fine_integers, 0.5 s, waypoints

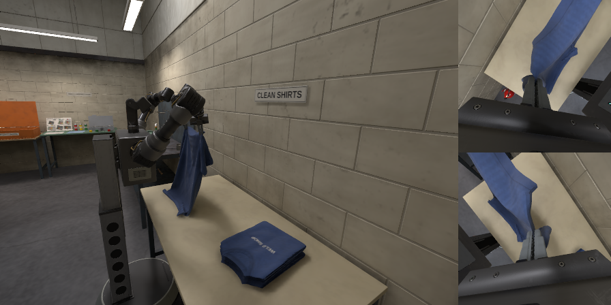R 425 -150 523, 23 28 -93, 91 -41 10, 3. L 432 147 524, 23 -28 -93, -93 -35 -12, 4. Base. Camera -84 -1366 722, 49 84 -24, 86 -50 2
42541,-15009,52278,-24921,-16487,-5369,283,43171,14727,52360,24409,-17360,5367,357,0,0,0

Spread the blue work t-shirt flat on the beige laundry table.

42381,-15006,52329,-25000,-16518,-5207,529,42832,14730,52481,24420,-17394,5331,591,12,0,11
